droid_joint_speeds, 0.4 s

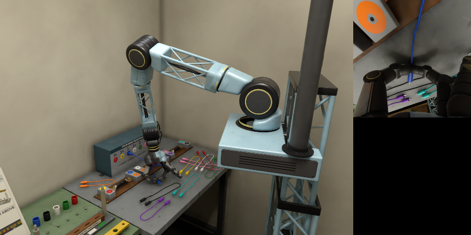R joints 5 69 -22 107 57 26 71, 540 -216 14, -15 7 -99, -79 -61 8, 0, tips 0 -14 158, 30 122 159, 0 8 160, -30 119 162. Torso joints 736. Base. Camera 78 1042 832, 26 -91 -32, -96 -28 1

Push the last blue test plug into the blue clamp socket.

[-0.03, -0.09, -0.05, 0.06, -0.04, 0.05, 0.03, 1.00, 0.000, 0.006, -0.004, 0.000, -0.021, 0.017, 0.000, -0.005, -0.003, 0.000, -0.007, 0.010, 0.000, 0.000, 0.000, 0.000]
